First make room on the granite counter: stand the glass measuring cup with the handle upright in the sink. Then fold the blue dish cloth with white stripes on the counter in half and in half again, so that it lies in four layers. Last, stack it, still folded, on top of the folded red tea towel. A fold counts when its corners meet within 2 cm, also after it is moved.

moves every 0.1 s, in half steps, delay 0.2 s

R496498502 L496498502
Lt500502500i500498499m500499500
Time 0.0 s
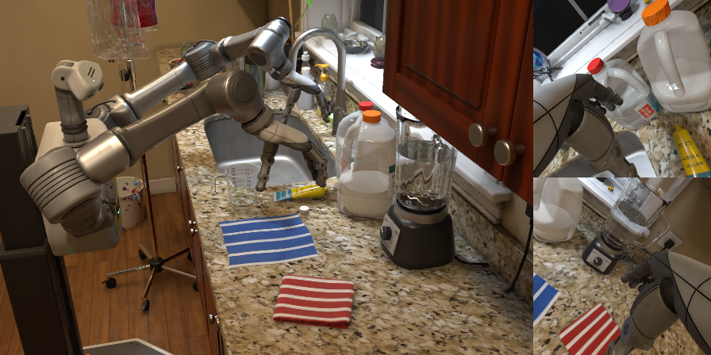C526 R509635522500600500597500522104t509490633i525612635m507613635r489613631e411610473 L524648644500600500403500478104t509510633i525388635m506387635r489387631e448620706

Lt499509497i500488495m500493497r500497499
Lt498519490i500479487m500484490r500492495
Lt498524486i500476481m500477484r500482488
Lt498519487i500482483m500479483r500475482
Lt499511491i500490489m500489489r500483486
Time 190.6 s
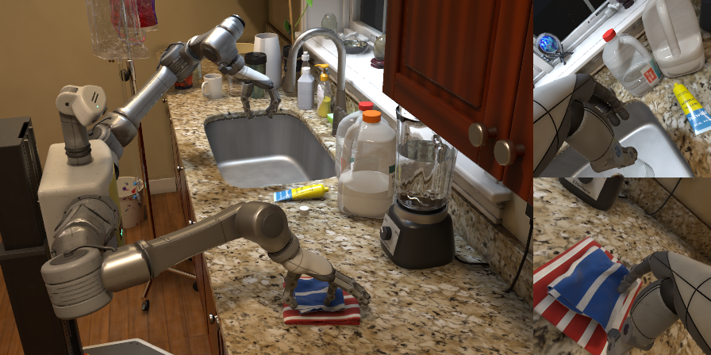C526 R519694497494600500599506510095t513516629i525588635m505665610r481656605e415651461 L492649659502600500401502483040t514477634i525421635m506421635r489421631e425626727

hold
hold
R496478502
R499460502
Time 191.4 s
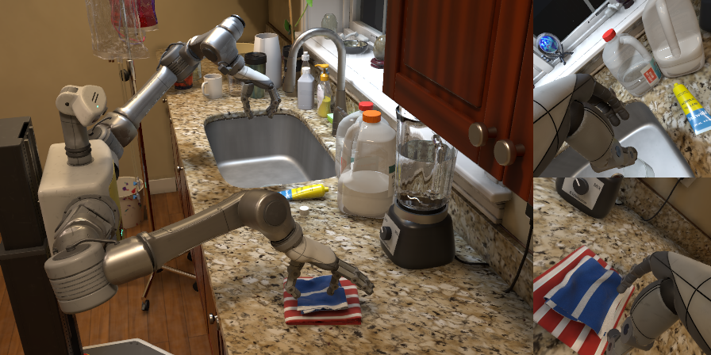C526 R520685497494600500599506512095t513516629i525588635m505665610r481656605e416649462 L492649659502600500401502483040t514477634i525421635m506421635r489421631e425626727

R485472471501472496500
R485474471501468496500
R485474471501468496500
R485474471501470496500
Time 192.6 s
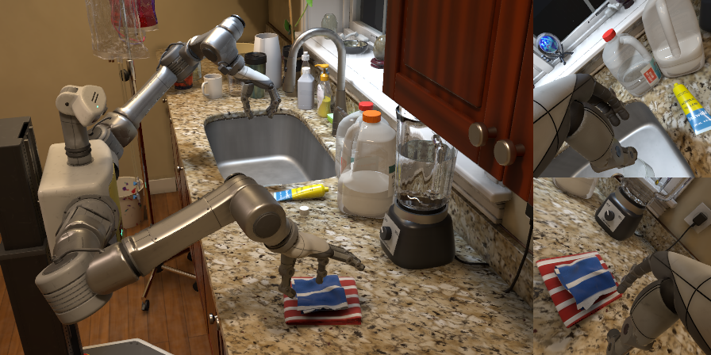C526 R516674485500600500586500551095t513516629i525588635m505665610r481656605e413652460 L492649659502600500401502483040t514477634i525421635m506421635r489421631e425626727

R430502465506508487500m502455519
R425500464508508488500m501475506r503482507
R427500465508508488500t499495499m500493501r501490503
R427502465505508488500
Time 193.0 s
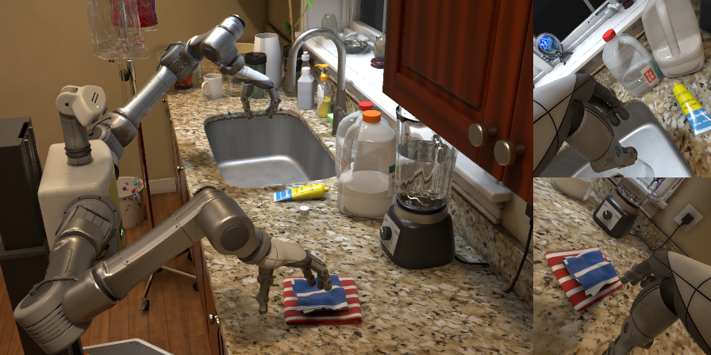C526 R502675478509599504588490547104t509492633i525612635m507616635r488620629e400668454 L492648659502600500401502483040t514477634i525421635m506421635r489421631e425626727

R424502465505506488500m500499500e439568494
R424502465508506488500
R431500469506506490500
R444500472505506491500
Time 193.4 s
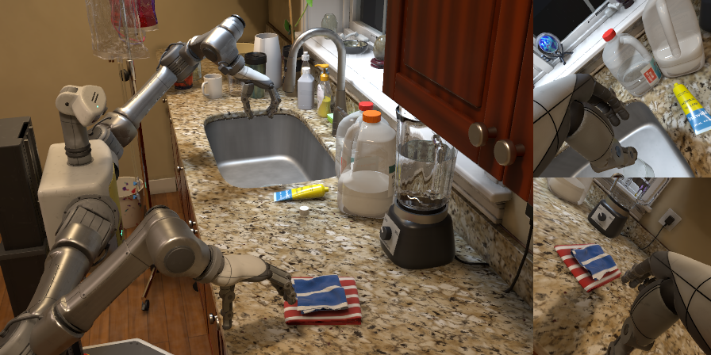C526 R487676470520598508589479541104t509490633i525613635m507613635r489614631e387685452 L492649659502600500401502483040t514477634i525421635m506421635r489421631e425626727

R468500485
hold
R497498503
R497498503500500500500
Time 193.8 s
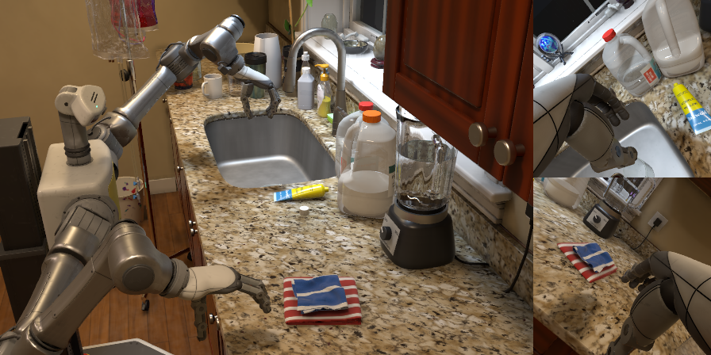C526 R480676466524597510589474538104t509490633i525613635m507613635r489614631e381692453 L492649659502600500401502483040t514477634i525421635m506421635r489421631e425627727

hold
hold
hold
hold
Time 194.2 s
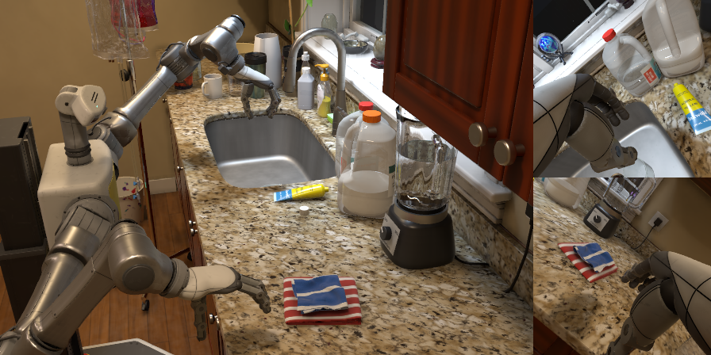C526 R480676466524597510589474537104t509490633i525613635m507613635r489614631e381692453 L492649659502600500401502483040t514477634i525421635m506421635r489421631e425626727

hold
hold
hold
hold
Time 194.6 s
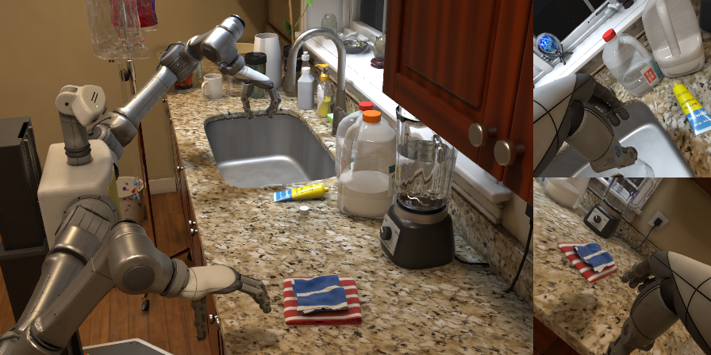C526 R480676466524597510589474537104t509490633i525613635m507613635r489614631e381692453 L492649659502600500401502483040t514477634i525421635m506421635r489421631e425626727

hold
hold
hold
hold
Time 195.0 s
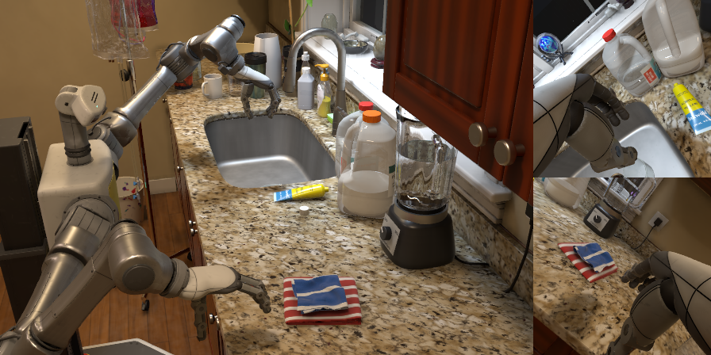C526 R480676466524597510589474537104t509490633i525613635m507613635r489614631e381692453 L492649659502600500401502483040t514477634i525421635m506421635r489421631e425626727

done
